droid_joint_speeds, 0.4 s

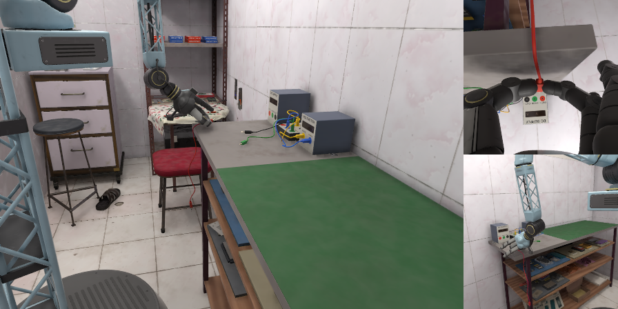R joints -38 64 -8 124 45 -49 -68, 642 152 871, 70 -26 -66, 43 90 10, 6, tips 0 -17 157, 30 96 176, 0 12 159, -30 97 176. Torso joints 692. Camera -100 -922 1242, 58 72 -37, 78 -62 2

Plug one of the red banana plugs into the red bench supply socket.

[0.38, -0.21, -0.13, -0.23, -0.76, 0.71, 0.19, 1.00, 0.000, 0.004, -0.001, 0.000, -0.004, 0.002, 0.000, -0.008, -0.005, 0.000, -0.004, 0.000, -0.002]
